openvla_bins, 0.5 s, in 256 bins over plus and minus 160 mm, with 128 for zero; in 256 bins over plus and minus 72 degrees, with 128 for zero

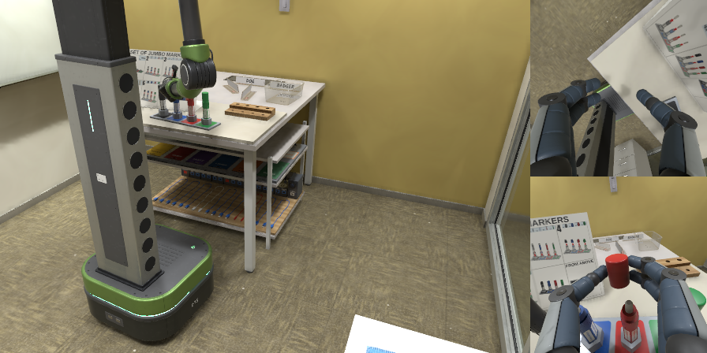R -346 -436 1918, 44 -31 84, 89 22 -39, 24, tips 0 -22 145, 12 20 147, -12 20 146. L -765 -499 2018, -2 89 45, 90 -18 40, 50, tips 0 34 146, 12 -33 147, -12 -33 147. Base. Camera 1437, 2 -89 -45

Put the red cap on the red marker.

129 140 123 131 134 128 19 128 128 128 128 128 128 128 128 128 128 128 128 128 128 128 101 128 128 128 128 128 128 128 128 128 128 128 128
